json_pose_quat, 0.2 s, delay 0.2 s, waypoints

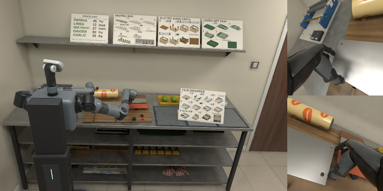R 634 -504 57, 2 26 -96, 99 -10 -1, 53, tips 14 -1 124, 28 93 125, 6 44 73, -13 40 66. L 591 -137 73, -18 -19 -97, -59 -77 26, 53, tips 17 1 124, 28 -94 125, 6 -44 75, -13 -40 66. Base. Camera -1358 -459 1131, 90 -9 -43, -8 -100 6
{"right": {"position": [0.634, -0.504, 0.057], "rotation": [0.092, -0.737, -0.663, -0.096], "gripper": 0.053, "thumb": [0.014, -0.001, 0.124], "index": [0.028, 0.093, 0.125], "middle": [0.006, 0.044, 0.073], "ring": [-0.013, 0.040, 0.066]}, "left": {"position": [0.591, -0.137, 0.073], "rotation": [0.119, 0.939, -0.319, -0.053], "gripper": 0.053, "thumb": [0.017, 0.001, 0.124], "index": [0.028, -0.094, 0.125], "middle": [0.006, -0.044, 0.075], "ring": [-0.013, -0.040, 0.066]}, "base": [0.000, 0.000, 0.000]}

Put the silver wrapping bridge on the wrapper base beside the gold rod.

{"right": {"position": [0.634, -0.492, 0.125], "rotation": [0.095, -0.732, -0.667, -0.101], "thumb": [0.018, -0.001, 0.124]}, "left": {"position": [0.588, -0.136, 0.140], "rotation": [0.122, 0.935, -0.329, -0.051], "gripper": 0.037, "thumb": [0.017, 0.000, 0.123], "index": [0.027, -0.082, 0.126], "middle": [0.006, -0.045, 0.075], "ring": [-0.013, -0.040, 0.067]}}
